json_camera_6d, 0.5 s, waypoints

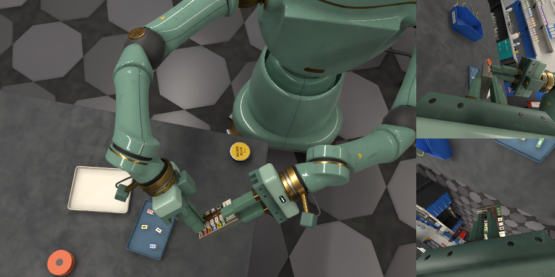R -22 165 774, 50 70 51, -12 -53 84, 9. L 45 152 776, -85 49 19, -51 -70 -50, 19. Camera 1747, 0 -40 -92
{"right": {"position": [-0.022, 0.165, 0.774], "rotation": [-0.855, 0.483, 0.188, -0.116, -0.531, 0.839], "gripper": 0.009}, "left": {"position": [0.045, 0.152, 0.776], "rotation": [0.114, 0.525, -0.844, -0.508, -0.699, -0.503], "gripper": 0.019}}

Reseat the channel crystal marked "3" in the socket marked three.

{"right": {"position": [-0.026, 0.159, 0.770], "rotation": [-0.852, 0.491, 0.185, -0.124, -0.531, 0.838], "gripper": 0.000}, "left": {"position": [0.045, 0.153, 0.776], "rotation": [0.123, 0.518, -0.846, -0.514, -0.696, -0.501], "gripper": 0.000}}
